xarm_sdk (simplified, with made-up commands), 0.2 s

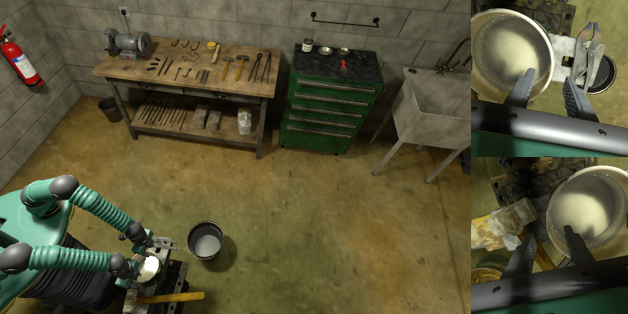R 531 28 136, 0 0 -100, 0 100 0, 44. L 531 173 136, 0 0 -100, 0 100 0, 44. Base. Camera 1051 -151 1467, -14 60 -79, 97 24 1
right.set_servo_cartesian([531.0, 28.3, 136.3, -179.8, -0.1, -180.0])
right.set_gripper_position(336)
left.set_servo_cartesian([531.4, 172.5, 136.2, -180.0, 0.0, -179.9])
left.set_gripper_position(341)
base.move(0.0, 0.0, 0.0)

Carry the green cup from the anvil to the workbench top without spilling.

right.set_servo_cartesian([530.7, 27.6, 136.8, -179.8, -0.1, -180.0])
left.set_servo_cartesian([531.1, 172.0, 136.7, -180.0, 0.0, -179.9])
